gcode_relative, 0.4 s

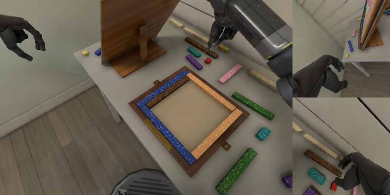R 689 -211 867, -6 5 -100, 71 -70 -8, 33, tips 15 23 124, 23 71 125, 6 71 126, -10 40 66, -21 39 60. L 480 406 953, 1 0 -100, -98 17 -1, 34, tips 15 -22 125, 24 -72 126, 6 -72 126, -10 -40 66, -21 -38 59. Base. Head 6 47. Camera 160 10 1239, 53 7 -84, 10 -99 -2

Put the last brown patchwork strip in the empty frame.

T1 G91 G1 X37.9 Y20.4 Z0.3 A0.0 B0.0 C0.0 S33.4
T2 G91 G1 X-0.2 Y0.3 Z0.0
